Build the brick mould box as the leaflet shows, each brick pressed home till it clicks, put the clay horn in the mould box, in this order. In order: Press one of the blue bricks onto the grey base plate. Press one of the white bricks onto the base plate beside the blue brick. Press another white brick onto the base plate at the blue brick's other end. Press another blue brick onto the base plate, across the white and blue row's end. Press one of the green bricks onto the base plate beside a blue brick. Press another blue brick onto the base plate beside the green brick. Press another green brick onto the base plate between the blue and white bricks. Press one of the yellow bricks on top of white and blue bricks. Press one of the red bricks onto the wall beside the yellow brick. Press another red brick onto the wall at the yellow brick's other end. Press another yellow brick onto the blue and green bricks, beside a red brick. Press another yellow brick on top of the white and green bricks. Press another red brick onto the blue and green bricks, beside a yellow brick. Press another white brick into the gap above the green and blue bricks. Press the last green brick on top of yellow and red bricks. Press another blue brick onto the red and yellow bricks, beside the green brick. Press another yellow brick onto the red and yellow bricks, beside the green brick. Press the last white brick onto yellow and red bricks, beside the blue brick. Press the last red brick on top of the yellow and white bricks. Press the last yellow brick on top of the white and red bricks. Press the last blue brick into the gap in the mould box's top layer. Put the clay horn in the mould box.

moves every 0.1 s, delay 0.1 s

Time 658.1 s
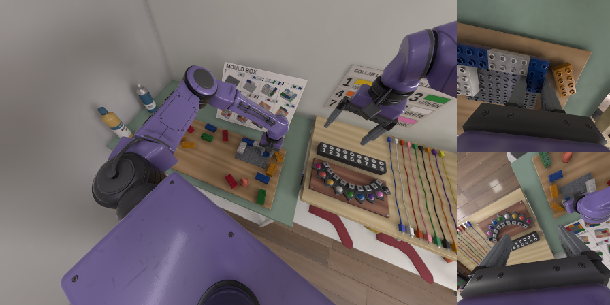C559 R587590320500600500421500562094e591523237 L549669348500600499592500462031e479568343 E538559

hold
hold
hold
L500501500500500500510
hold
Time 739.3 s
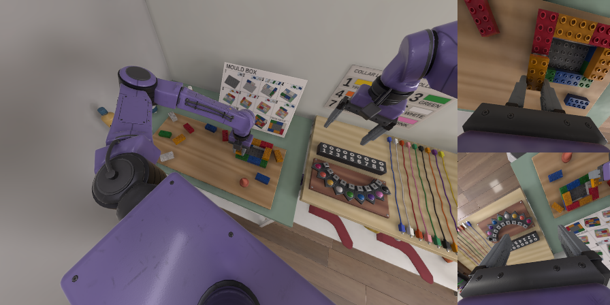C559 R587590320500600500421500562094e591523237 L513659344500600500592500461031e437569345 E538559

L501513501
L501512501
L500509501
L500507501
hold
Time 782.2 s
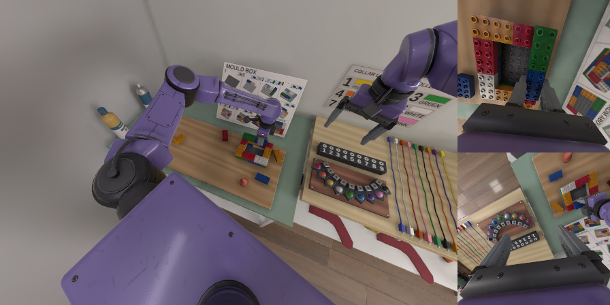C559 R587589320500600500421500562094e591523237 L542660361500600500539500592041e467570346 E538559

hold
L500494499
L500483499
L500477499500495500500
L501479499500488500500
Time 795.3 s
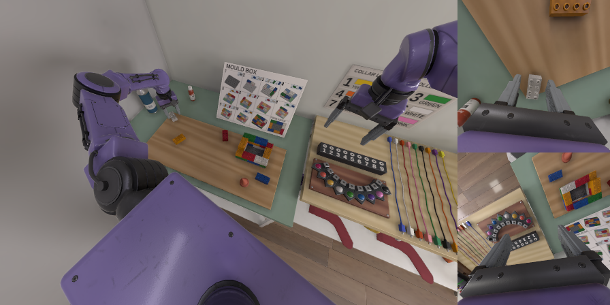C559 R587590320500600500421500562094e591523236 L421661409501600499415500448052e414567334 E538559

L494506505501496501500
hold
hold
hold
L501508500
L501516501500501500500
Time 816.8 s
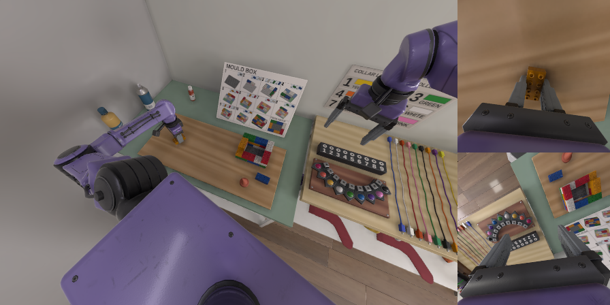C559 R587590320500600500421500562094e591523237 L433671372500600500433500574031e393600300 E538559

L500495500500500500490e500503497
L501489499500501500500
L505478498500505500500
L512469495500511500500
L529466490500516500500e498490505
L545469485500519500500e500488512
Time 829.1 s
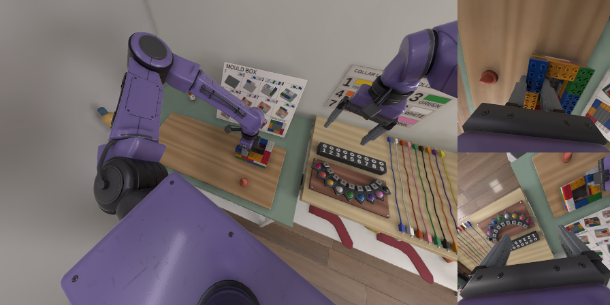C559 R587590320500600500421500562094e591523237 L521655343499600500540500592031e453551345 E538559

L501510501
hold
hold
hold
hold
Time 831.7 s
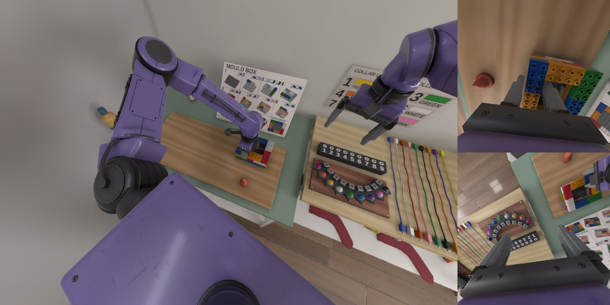C559 R587589320500600500421500562094e591523237 L521659343500600500540500592041e455553345 E538559

L499478495500511500500e489493498
L499483488500518500515e490496499
L498489479500523500500
L497493469500525500500
L496497459500526500500
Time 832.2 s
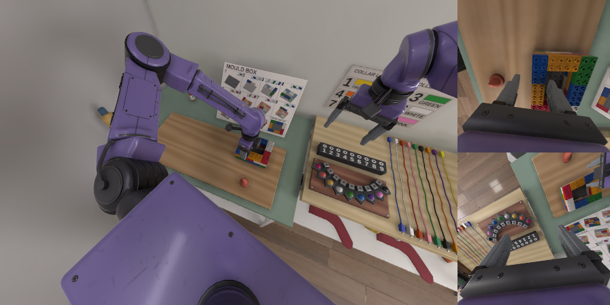C559 R587590320500600500421500562094e591523237 L521652339500600500556500583056e452551344 E538559

L496500452500526500500
L496503449500525500500e511500500
L495506450500525500500e515502500
L495509454500525501500e515505502
L496511461500525500500
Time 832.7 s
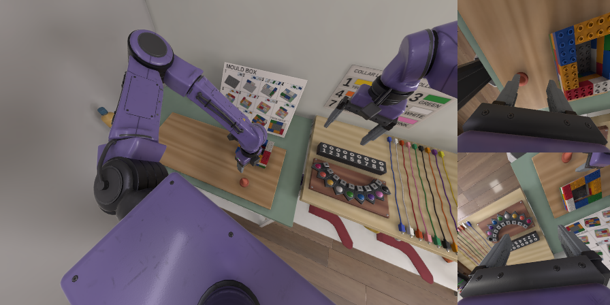C559 R587590320500600500421500562094e591523237 L519653321500600500581500558056e454549344 E538559

L497512470499524500500
L498512479499521500500
L499511488499517500500
L500508494500512500500
hold
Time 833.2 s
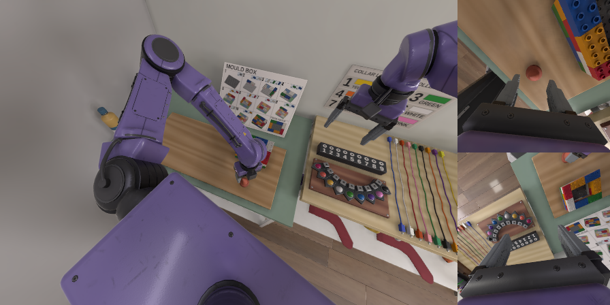C559 R587590320500600500421500562094e591523237 L518657311500600500595500532056e460552345 E538559

L500502500
hold
hold
hold
L500508500
L500517500
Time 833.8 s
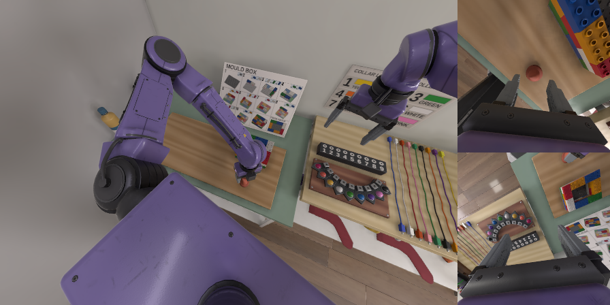C559 R587590320500600500421500562094e591523237 L518658311500600500596500528056e461553345 E538559

L500527500e510518503
L500531500e511522503
L500529500
L500523500
L500516500
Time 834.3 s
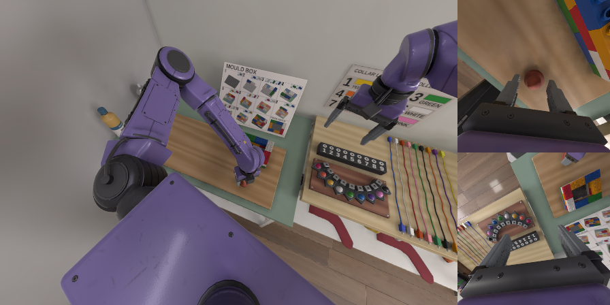C559 R587590320500600500421500562094e591523237 L518668311500600500596500529056e464559345 E538559

L500511500
hold
hold
hold
L500500500500500500496
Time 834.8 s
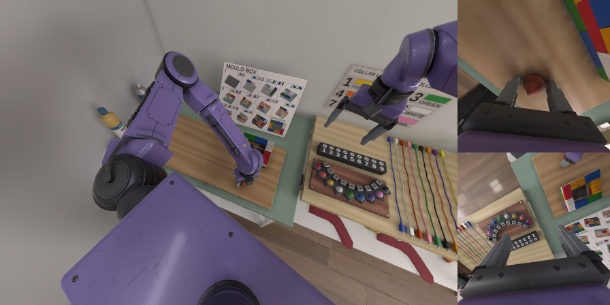C559 R587590320500600500421500562094e591523237 L518672311500600500596500528056e466561346 E538559

hold
L500500500500500500496
hold
L500500500500500500496
hold
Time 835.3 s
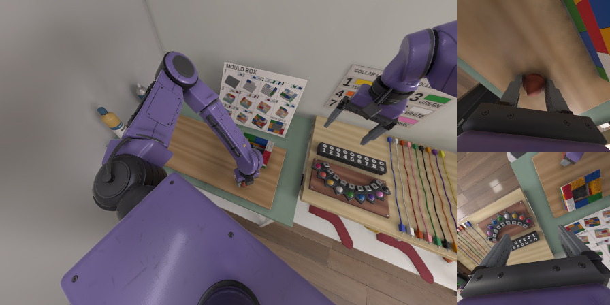C559 R587590320500600500421500562094e591523237 L519672311500600500596500528044e466561346 E538559

L500500499500500500496
hold
hold
L500500500
L500500500500500500496
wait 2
L500489500500502500500
L501477502500505500500
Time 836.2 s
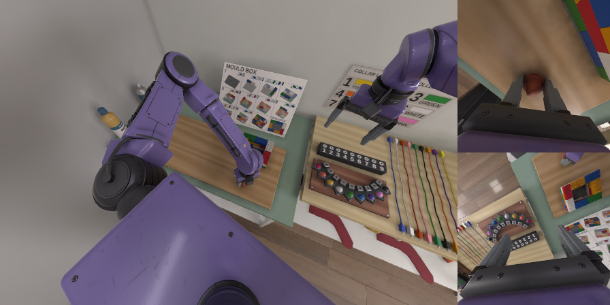C559 R587590320500600500421500562094e591523237 L519672311500600500596500528042e466561346 E538559

L503463508500511500500e483478498
L506455517500516500500e478475497
L511454530500521500500e475479497
L516459543500523500500e476485498
L520467554500523500500e482494499
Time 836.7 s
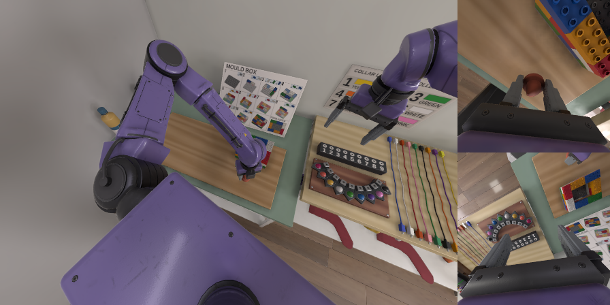C559 R587590320500600500421500562094e591523237 L520659315500600500599500514042e460554345 E538559

L522474560500522500500e489500500
L523479563500522500500e496504501
L523484563500521500500e501508502
L521492557500522500500
L517502548500521500500
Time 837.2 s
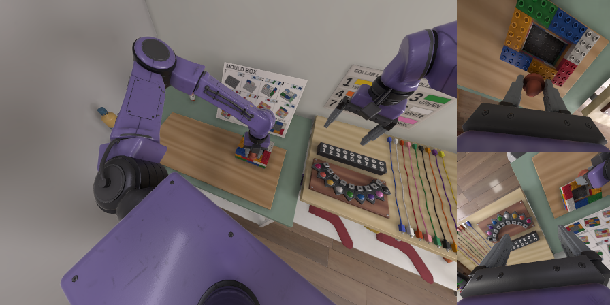C559 R587590320500600500421500562094e591523237 L528648337500600500599500484042e455553345 E538559

L512510533501519500500
L507515520501514500500
L503512508501509500500
hold
hold
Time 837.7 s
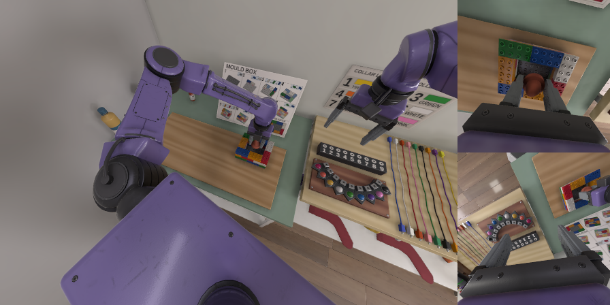C559 R587590320500600500421500562094e591523236 L533651351499600500592500461042e459558346 E538559

hold
hold
L500511500
L500522500
L500535500
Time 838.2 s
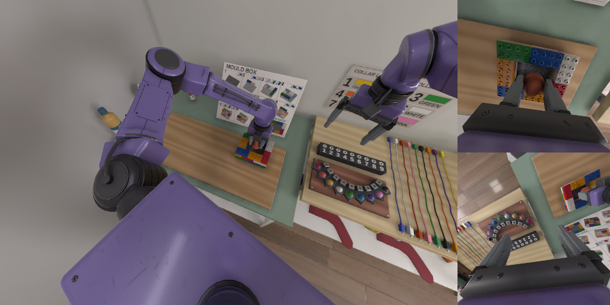C559 R587590320500600500421500562094e591523237 L533653351499600500592501460042e459559346 E538559

L500540500e507524502
L499536500e508520501
L499529500500500499500e505518501
L499519500
L499513500
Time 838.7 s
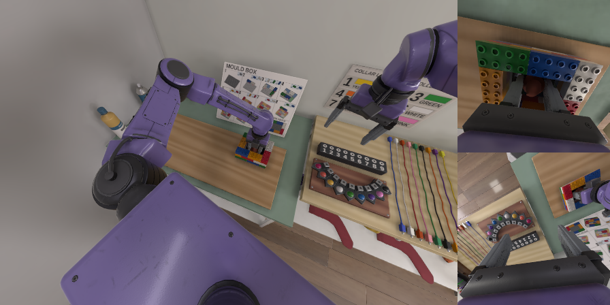C559 R587589320500600500421500562094e591523236 L533666351500600500592500460042e463566346 E538559

L500507500
hold
hold
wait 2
L500500500500500500512
hold
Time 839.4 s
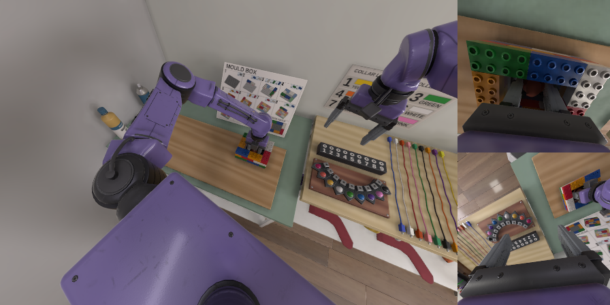C559 R587590320500600500421500562094e591523237 L533669351500600500592500460042e463568347 E538559

hold
hold
L500494500
L500483500
L500468500
L500454499
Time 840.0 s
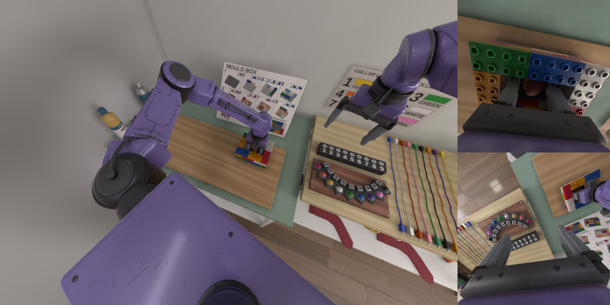C559 R587590320500600500421500562094e591523237 L533668351500600500592500460054e463567347 E538559

L500442500e484473498
L500435499e483470496
L496433497e479471495
L490434492e475469493
L478443484e466473492
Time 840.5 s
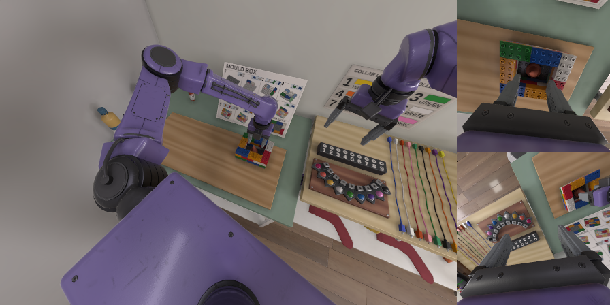C559 R587590320500600500421500562094e591523237 L533646351501600500592500460054e457556346 E538559

L464459473e457481491
L453476465e449490490
L447489461e446499489
L452496464500500501526e451506490
L460499470e461507490
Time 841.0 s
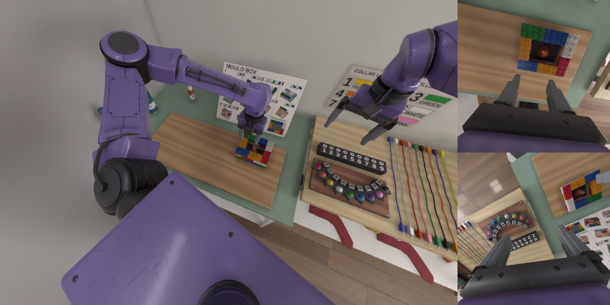C559 R587590320500600500421500562094e591523237 L520630342501600500592499460054e440549342 E538559

L473500479
L485501488
hold
hold
hold
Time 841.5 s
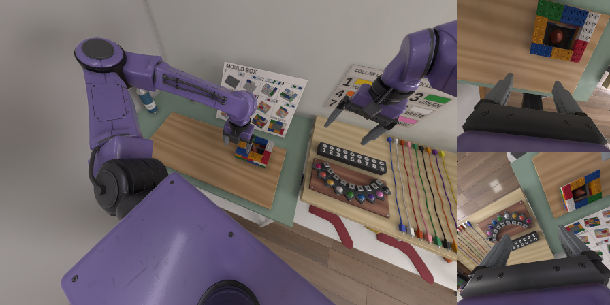C559 R587589320500600500421500562094e591523237 L509630333500600501592500460080e429551340 E538559

hold
hold
hold
hold
hold
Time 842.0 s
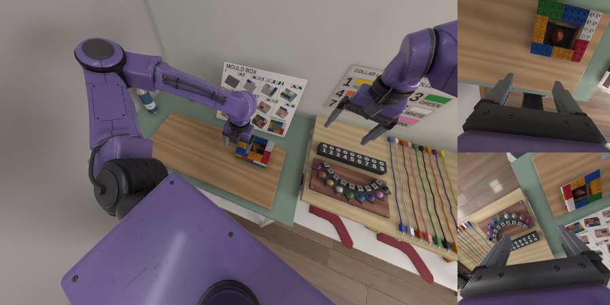C559 R587589320500600500421500562094e591523237 L509630333500600500592500460080e429551340 E538559

hold
hold
hold
hold
hold
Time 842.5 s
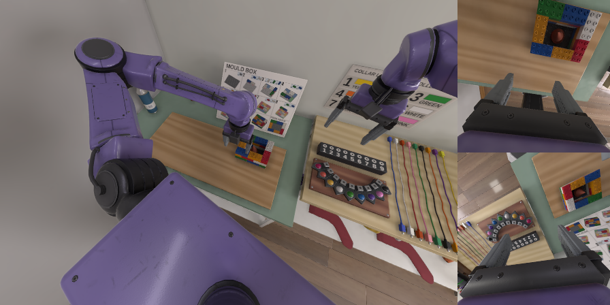C559 R587589320500600500421500562094e591523237 L509630333500600500592500460080e429551340 E538559

done
